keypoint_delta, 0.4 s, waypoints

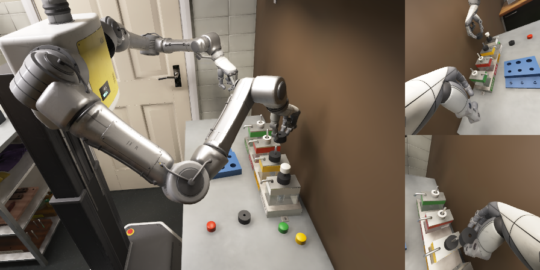R 238 514 725, 0 100 -1, 77 1 64, 36, tips 14 23 134, 26 75 135, 6 74 135, -11 47 60. L 82 516 1117, 0 100 0, -73 1 68, 6, tips 17 -34 123, 18 -67 124, 7 -46 80, -11 -43 71. Base. Camera 1615, -4 57 82, 100 7 0

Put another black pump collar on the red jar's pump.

R488510614520500502479500502t501514497i499492498m500496499r500500500 L500500500503500497497500503t500500500i500500500m500500500r500499500 B500500500
